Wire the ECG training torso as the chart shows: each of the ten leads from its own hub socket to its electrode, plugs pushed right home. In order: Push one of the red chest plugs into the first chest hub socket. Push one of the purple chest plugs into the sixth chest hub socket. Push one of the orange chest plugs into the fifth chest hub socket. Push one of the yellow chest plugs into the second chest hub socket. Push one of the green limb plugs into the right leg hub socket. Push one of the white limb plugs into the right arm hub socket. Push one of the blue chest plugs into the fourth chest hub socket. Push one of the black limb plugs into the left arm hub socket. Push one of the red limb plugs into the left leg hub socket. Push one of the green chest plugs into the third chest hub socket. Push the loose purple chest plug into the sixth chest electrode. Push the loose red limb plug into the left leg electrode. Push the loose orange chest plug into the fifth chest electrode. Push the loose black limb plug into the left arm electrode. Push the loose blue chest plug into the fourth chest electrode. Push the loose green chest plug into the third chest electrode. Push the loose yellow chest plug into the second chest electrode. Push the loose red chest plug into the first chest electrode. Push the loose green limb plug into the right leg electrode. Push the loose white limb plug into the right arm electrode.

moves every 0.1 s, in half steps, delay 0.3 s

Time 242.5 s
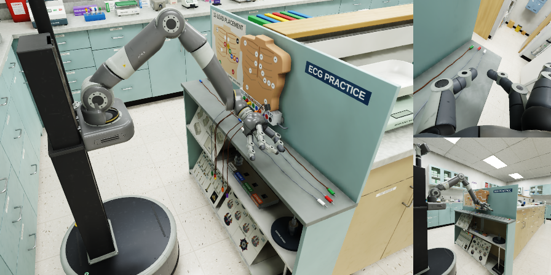C534 R567676486553542427429475434020t500477676i530624657m500521678r470625656e465569541

R562526429514522493500
R549520443511516494500
R534512462507510496500
R518504482504504498500
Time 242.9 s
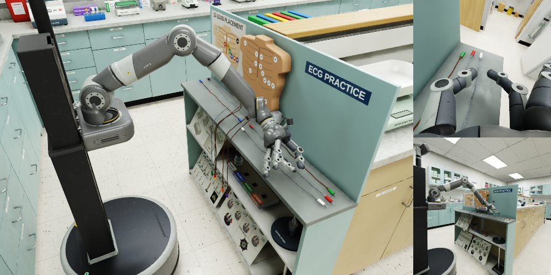C534 R580681470543547423418485445020t500477676i530624657m500521678r470625656e476584530

hold
hold
hold
hold
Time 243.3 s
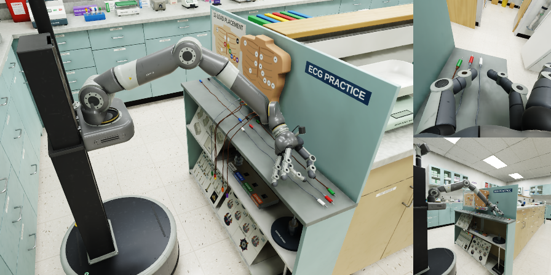C534 R584683465539549422415488449020t500477676i530624657m500521678r470625656e479589526

R508506485500498500500t500501500m500498500
R516514467502496499500t500504499i500499500m500494499r500498502
R526524446502494499500t500501500i500500499m500498500r500500501
R532530436500492500500t500505499i500499500m500493498r500498502
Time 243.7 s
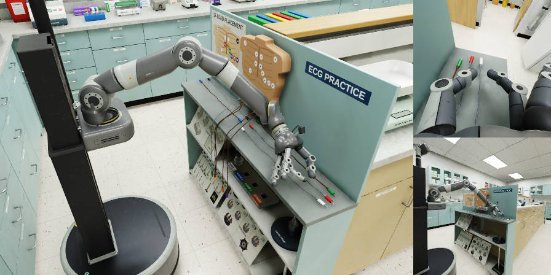C534 R585683464540549423415488448020t500477676i530624657m500521678r470625656e479590525

R530532441500492500500t500500501i500505496m500501501r500501500
R522530457i500505496m500502501
R510528477499496498500
R501528493499498498500t500499500i500503497
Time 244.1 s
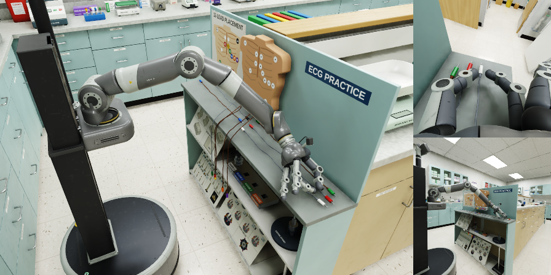C534 R591690451543550425418488445011t500481675i530619662m500515677r470624657e482598517

R486518496501506497500
R472504494503514496500
R454502490504524495500
R446502488503530494500
